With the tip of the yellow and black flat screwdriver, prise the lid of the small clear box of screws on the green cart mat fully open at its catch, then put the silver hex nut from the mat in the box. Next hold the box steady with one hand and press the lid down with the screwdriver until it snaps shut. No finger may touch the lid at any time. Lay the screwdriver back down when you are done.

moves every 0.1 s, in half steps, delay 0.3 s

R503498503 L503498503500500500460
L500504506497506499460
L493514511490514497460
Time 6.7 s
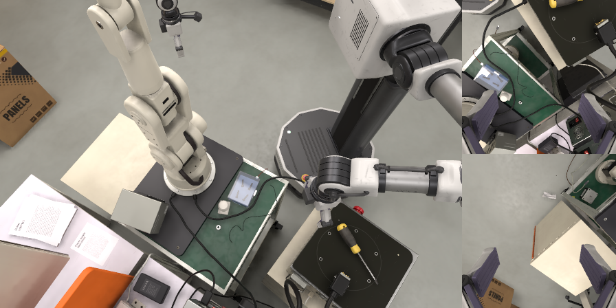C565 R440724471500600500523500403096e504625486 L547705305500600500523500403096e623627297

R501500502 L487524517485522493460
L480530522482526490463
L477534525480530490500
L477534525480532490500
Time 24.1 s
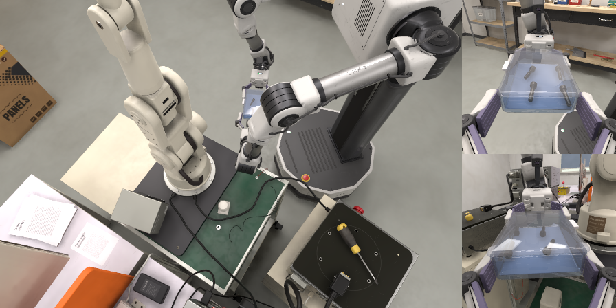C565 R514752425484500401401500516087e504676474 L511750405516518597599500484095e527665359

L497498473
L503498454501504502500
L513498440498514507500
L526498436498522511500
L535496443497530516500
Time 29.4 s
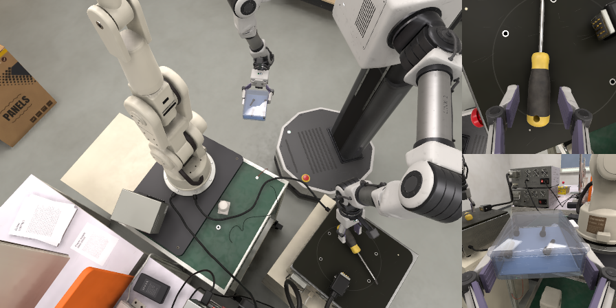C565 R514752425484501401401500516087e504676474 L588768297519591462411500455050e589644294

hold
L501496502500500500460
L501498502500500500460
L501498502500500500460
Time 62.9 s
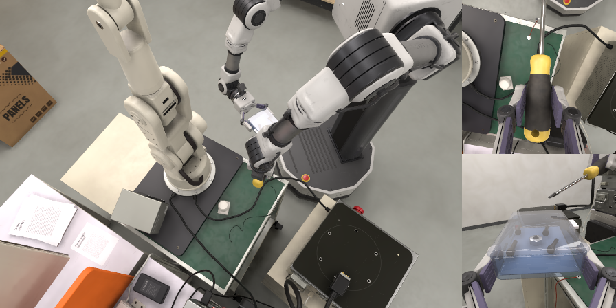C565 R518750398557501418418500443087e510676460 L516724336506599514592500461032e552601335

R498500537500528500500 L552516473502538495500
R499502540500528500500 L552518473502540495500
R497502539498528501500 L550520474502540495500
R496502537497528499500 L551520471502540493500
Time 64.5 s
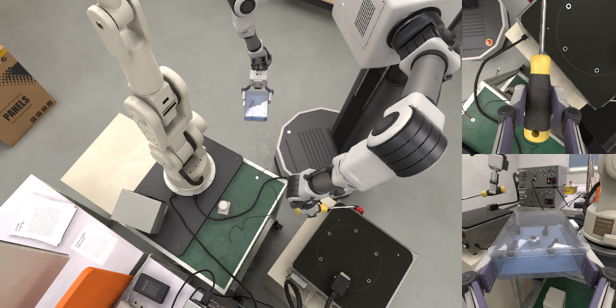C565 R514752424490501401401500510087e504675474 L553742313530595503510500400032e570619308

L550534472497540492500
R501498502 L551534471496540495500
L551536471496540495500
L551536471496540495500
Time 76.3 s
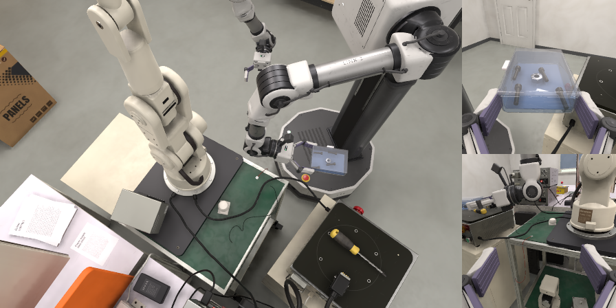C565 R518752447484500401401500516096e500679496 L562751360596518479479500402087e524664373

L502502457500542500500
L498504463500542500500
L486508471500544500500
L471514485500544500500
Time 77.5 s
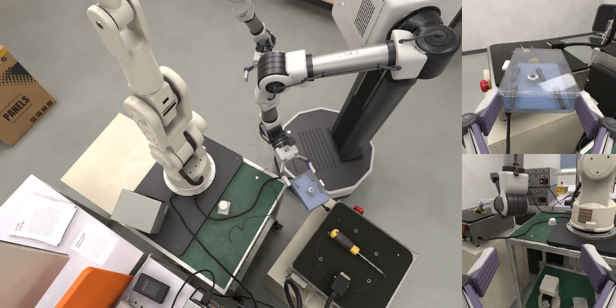C565 R518752448484500401401500516096e500679496 L550758344541518411409500458087e525670389

L453522504500544500500
L451524511500542500500
L448530522500542500500
L446536538501544502500
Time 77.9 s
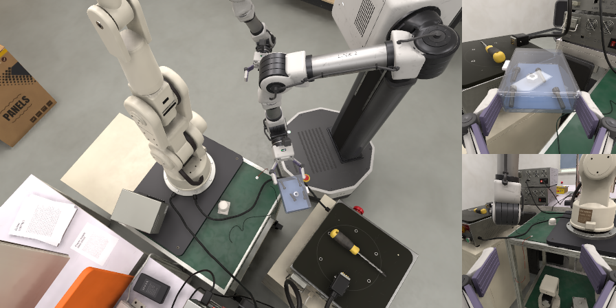C565 R518752448484500401401500516096e500679496 L540763344513518403401500486087e526674392

L442540552499544503500
L440542559499544503500
L438542560500544500500
L438544560500544500500
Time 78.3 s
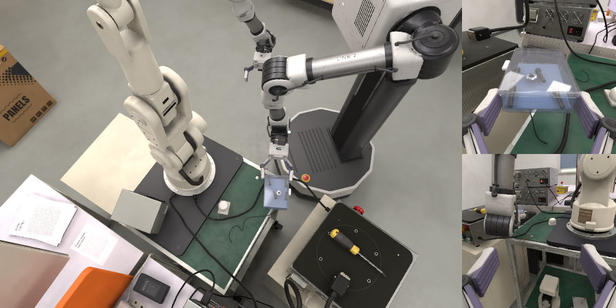C565 R518752448484500401401500516096e500679496 L529770349485518403401500515087e528681395

L448544552500538500500
L461548541501530502500
L477546525503520501500
L491540510
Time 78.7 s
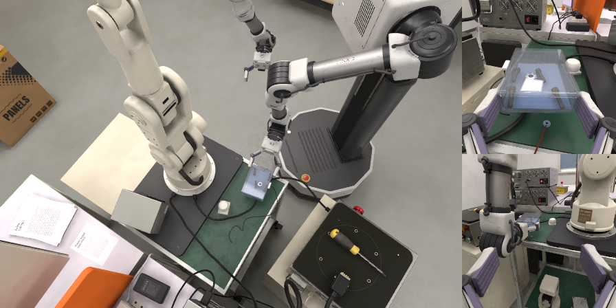C565 R518752448484500401401500516096e500679496 L516779361458517411409500542087e533690399

L495528493502508499500
L492514477500510500500
L491504474500510500500
L496498482
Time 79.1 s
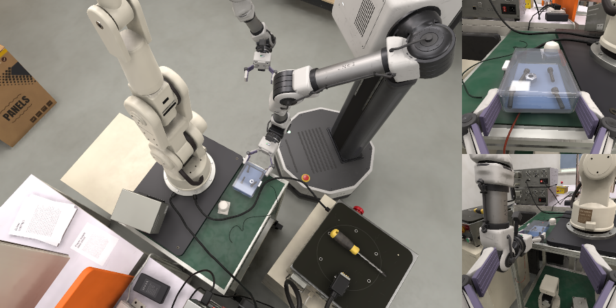C565 R518752448484500401401500516096e500679496 L512787365448517416415500552087e538700398

hold
hold
hold
hold
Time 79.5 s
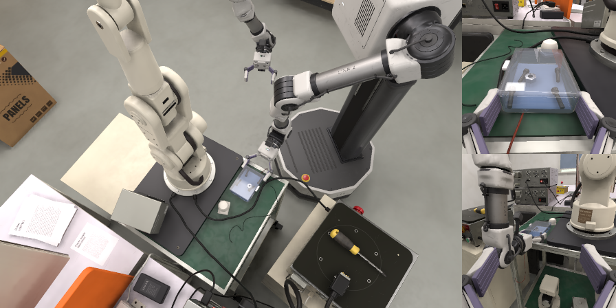C565 R518752447484500401401500516096e500679496 L510789361444518419418500557087e539701394

hold
R501500497 L503500497
hold
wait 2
L498502488501502502500
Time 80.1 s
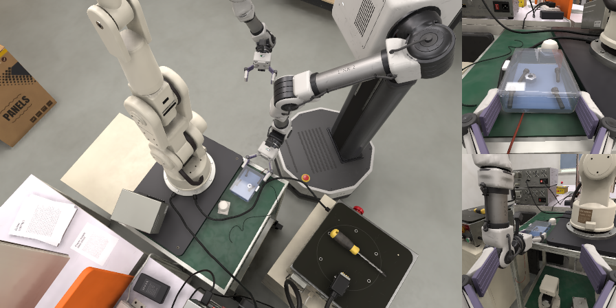C565 R518752448484500401401500516096e500679496 L510789361444518419418500557087e539701394

L493504479501506502500
L493504481
hold
hold
hold
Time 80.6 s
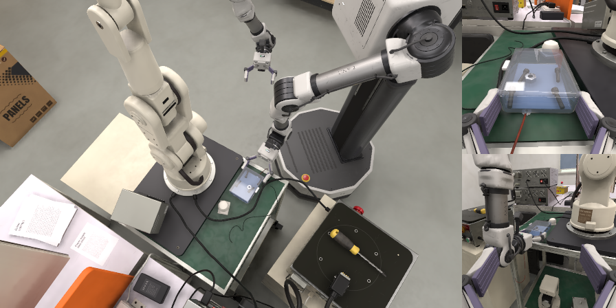C565 R518752448484500401401500516096e500679496 L510789360443517419418501558087e539702393

L499504496
L499506496503502501510
hold
L500500500501500502500
hold
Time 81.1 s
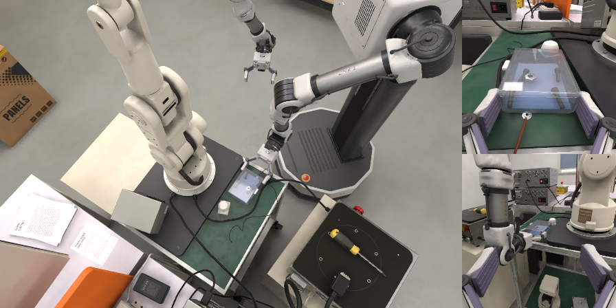C565 R518752448484500401401500516096e500679496 L509789359443517420419501558088e539702392

hold
hold
hold
L506498504
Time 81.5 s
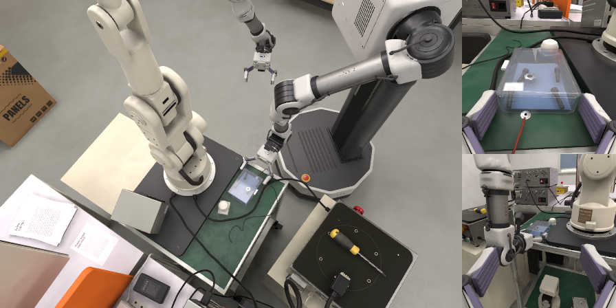C565 R517752447484500401401500516096e500679496 L509790358442517420419500558096e539703392

L513496512
L517494519
L518492521
L515484520
L518472515502502499500
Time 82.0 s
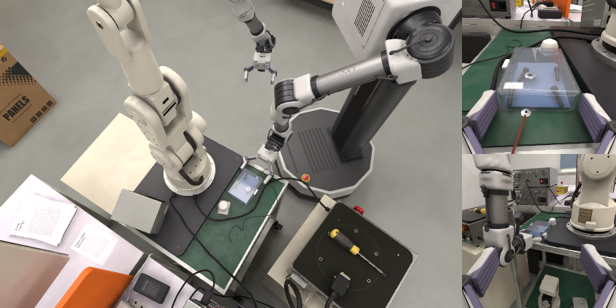C565 R517752447484500401401500516096e500679496 L509790360442518420419500559096e539702392

L536456513510508492500
L555444512518514485500
R504498499 L563442512521516482500
L556452508517512483500
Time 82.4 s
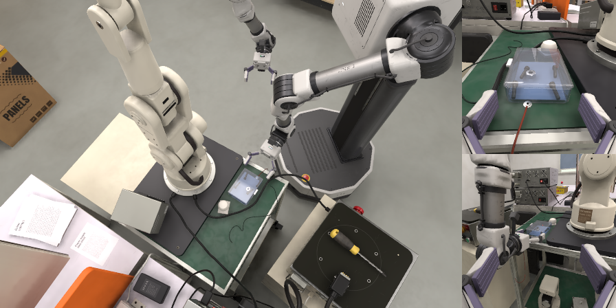C565 R517752447484500401401500516096e500679496 L513787364442518421419500559096e538699396

L537472502509506490500
L515488499
hold
hold
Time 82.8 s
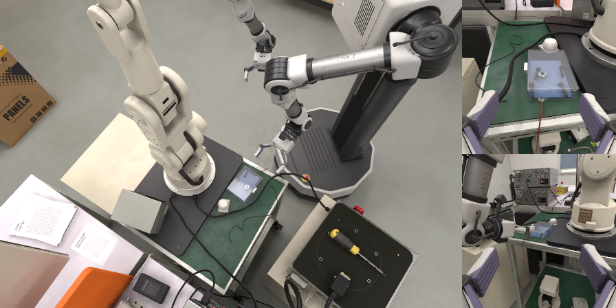C565 R518752447484500401401500516096e500679496 L523776366436535431427500568096e530684399

hold
hold
hold
hold
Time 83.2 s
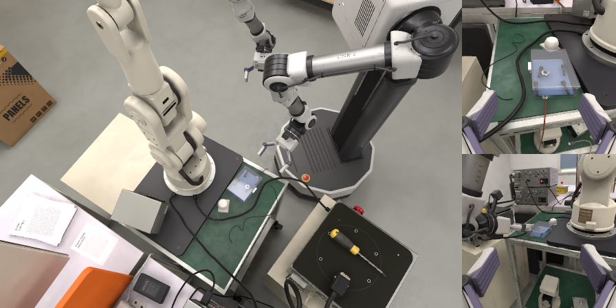C565 R518752447484500401401500516096e500679496 L525775366436537432427500568096e530683399

hold
hold
hold
hold
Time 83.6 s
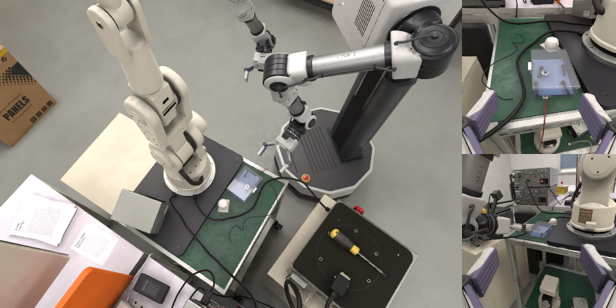C565 R518752447484500401401500516096e500679496 L525775366437536432427500568096e530683399

hold
hold
hold
